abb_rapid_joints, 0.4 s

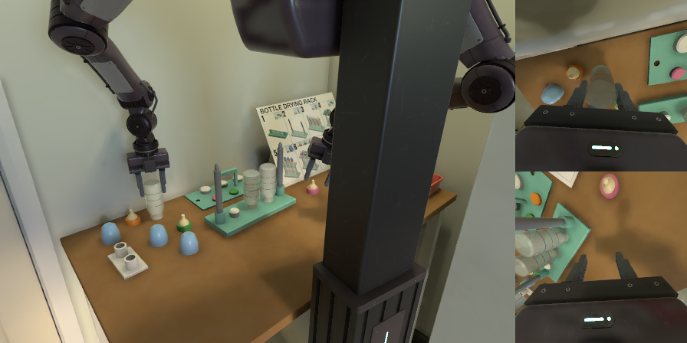R joints -38 14 1 111 -32 -52 74, 283 -207 117, 24 16 -96, -55 -79 -28, 53. L joints 63 27 -107 55 -52 -5 114, 511 228 94, 0 0 -100, -12 -99 0, 51. Torso joints 945. Base. Camera -421 394 556, 79 -45 -41, -50 -87 -1
T_ROB_R: MoveAbsJ [-38.1,14.0,1.5,111.5,-31.8,-52.0,73.9], vmax, fine, tool0;
T_ROB_R: g_MoveTo 53.5;
T_ROB_L: MoveAbsJ [62.7,26.8,-106.9,55.3,-52.2,-4.7,113.9], vmax, fine, tool0;
T_ROB_L: g_MoveTo 50.9;
Set_torso [945.3];
Set_base [0.0,0.0,0.0];

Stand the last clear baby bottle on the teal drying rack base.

T_ROB_R: MoveAbsJ [-38.2,14.0,1.5,111.5,-31.7,-51.9,73.9], vmax, fine, tool0;
T_ROB_L: MoveAbsJ [64.5,29.3,-106.2,60.3,-54.1,-6.1,114.2], vmax, fine, tool0;
T_ROB_L: g_MoveTo 41.3;
Set_base [-0.2,0.2,0.0];
